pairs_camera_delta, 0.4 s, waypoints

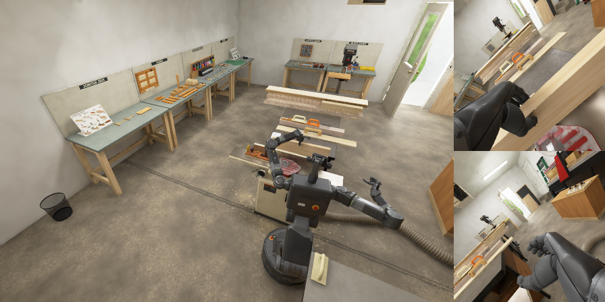R 1222 244 1785, -22 -41 88, 97 -14 18, 57, tips 15 11 125, 21 83 126, 4 83 126, -13 84 122, -27 86 109. L 736 -72 2063, 8 73 68, -57 59 -57, 24, tips 14 -28 123, 18 -68 125, 3 -67 124, -14 -65 121, -28 -67 109. Base. Camera 2289, -1 -80 -59

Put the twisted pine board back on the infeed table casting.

R: position x=-1 y=+0 z=+0 rotation rx=+0.0 ry=+0.0 rz=-0.1 grip=+1 thumb thumb_x=+0 thumb_y=+0 thumb_z=+0 index index_x=+0 index_y=+0 index_z=+0 middle middle_x=+0 middle_y=+0 middle_z=+0 ring ring_x=+0 ring_y=+0 ring_z=+0 little little_x=+0 little_y=+0 little_z=+0 | L: position x=-1 y=-3 z=-1 rotation rx=+0.1 ry=+0.0 rz=-0.1 grip=-15 thumb thumb_x=+4 thumb_y=-46 thumb_z=-25 index index_x=+2 index_y=+29 index_z=-12 middle middle_x=+1 middle_y=+10 middle_z=-4 ring ring_x=+1 ring_y=+7 ring_z=-3 little little_x=+0 little_y=+0 little_z=+0 | base forward=-34 left=-89 turn_left=-4.9
